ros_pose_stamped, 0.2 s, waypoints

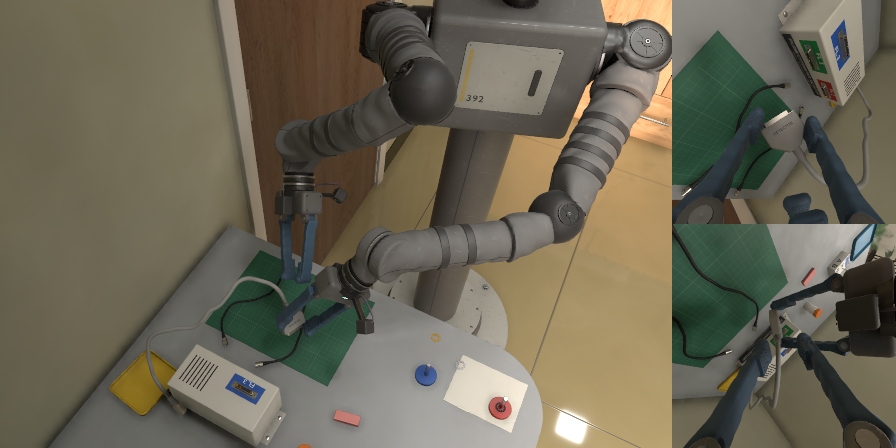R 467 -363 168, 76 8 -65, 43 68 59, 35. L 539 -351 103, 22 -61 -76, 25 -72 65, 52. Camera 1095 -202 1154, -61 -8 -79, -14 99 1
right_pose: {position: {x: 0.4672, y: -0.3627, z: 0.1676}, orientation: {x: 0.344, y: 0.840, z: 0.199, w: 0.369}}
right_gripper: {position: 0.0346}
left_pose: {position: {x: 0.5392, y: -0.3506, z: 0.1031}, orientation: {x: 0.925, y: 0.158, z: 0.061, w: 0.340}}
left_gripper: {position: 0.0524}

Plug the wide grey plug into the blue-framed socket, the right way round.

right_pose: {position: {x: 0.4669, y: -0.3627, z: 0.1671}, orientation: {x: 0.350, y: 0.838, z: 0.200, w: 0.368}}
left_pose: {position: {x: 0.5393, y: -0.3499, z: 0.1031}, orientation: {x: 0.924, y: 0.158, z: 0.061, w: 0.342}}
left_gripper: {position: 0.0358}
